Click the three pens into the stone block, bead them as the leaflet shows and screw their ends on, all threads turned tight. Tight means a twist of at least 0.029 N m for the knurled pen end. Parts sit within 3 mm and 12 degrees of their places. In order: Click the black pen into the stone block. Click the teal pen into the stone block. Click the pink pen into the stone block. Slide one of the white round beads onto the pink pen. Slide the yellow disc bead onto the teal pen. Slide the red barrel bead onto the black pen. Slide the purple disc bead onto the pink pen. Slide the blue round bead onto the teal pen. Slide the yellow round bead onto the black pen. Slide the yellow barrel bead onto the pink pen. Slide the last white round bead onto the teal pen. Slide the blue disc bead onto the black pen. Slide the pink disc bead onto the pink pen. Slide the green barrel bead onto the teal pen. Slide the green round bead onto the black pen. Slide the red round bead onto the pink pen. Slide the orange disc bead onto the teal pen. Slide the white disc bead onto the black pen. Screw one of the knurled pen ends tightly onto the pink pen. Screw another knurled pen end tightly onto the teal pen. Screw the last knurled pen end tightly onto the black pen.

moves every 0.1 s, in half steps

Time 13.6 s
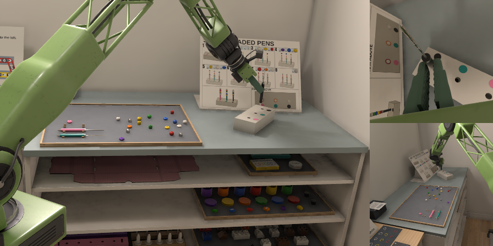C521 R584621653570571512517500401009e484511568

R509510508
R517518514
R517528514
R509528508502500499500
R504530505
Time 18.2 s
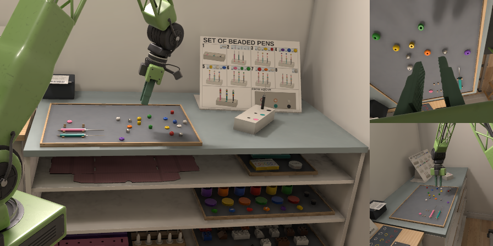C521 R473626603473596495518500402024e453475543

R388506443493500538500
R389506445493500538500
R389506445493500538500
R389506445493500538500
R393512447494500536500
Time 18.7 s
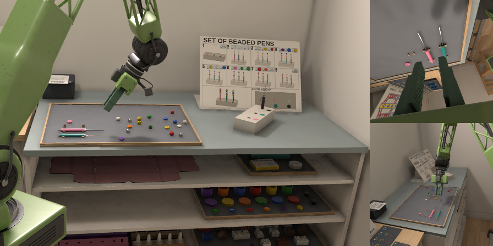C521 R443627588444582490517500402024e451475544

R403530452495500531500
R414546458495500522500
R437548470496500514500
R462540480498500507500
R483526493
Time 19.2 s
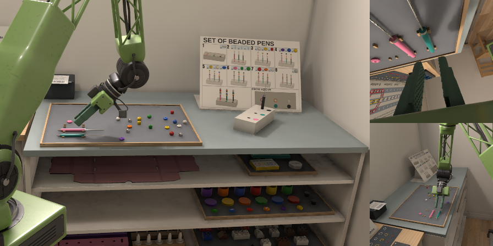C521 R424637578431571488518500402024e452482554

hold
hold
hold
R499516498
R500530497500498500492
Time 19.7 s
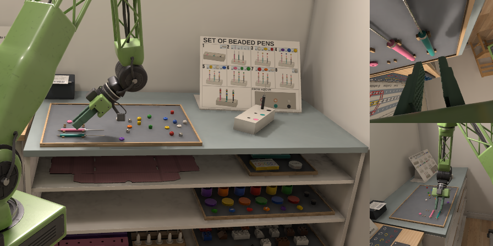C521 R423639578430571488517500402024e453484557

R502536499
R502532499
R500522500
R500512500
hold
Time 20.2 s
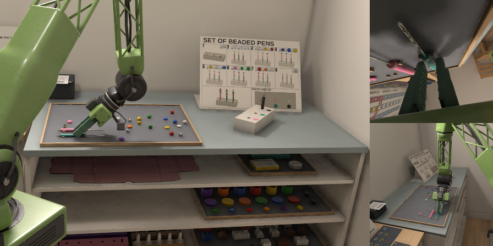C521 R423646578430571487518500402016e455489562

hold
R500500500500500500484
hold
hold
hold
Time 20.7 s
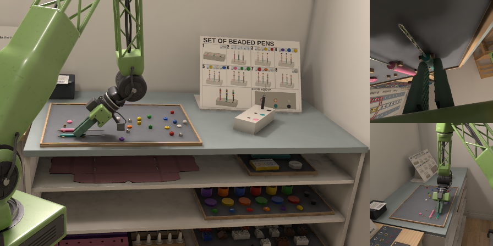C521 R423646578430571487518500402010e455489562

hold
hold
R500494500
R500474500
R501450502
